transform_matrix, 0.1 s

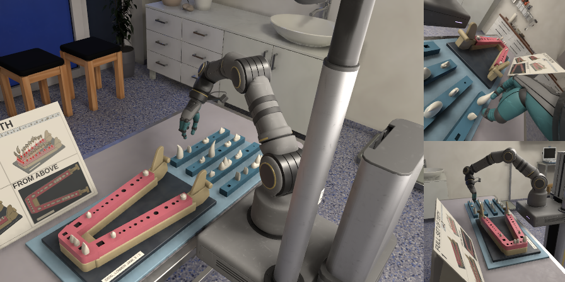R 482 -124 920, 0 1 -100, 0 100 1, 14, tips 13 21 104, 13 58 105, 5 37 62. Base. Camera -247 708 1608, 51 -67 -54, -77 -64 7
matrix: -1.000 0.001 -0.004 0.482 0.001 1.000 0.006 -0.124 0.004 0.006 -1.000 0.920; gripper: 0.014; thumb: 0.013 0.021 0.104; index: 0.013 0.058 0.105; middle: 0.005 0.037 0.062
base: 0.000 0.000 0.000

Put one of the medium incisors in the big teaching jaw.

matrix: -1.000 0.001 0.001 0.485 0.001 1.000 -0.002 -0.136 -0.001 -0.002 -1.000 0.888
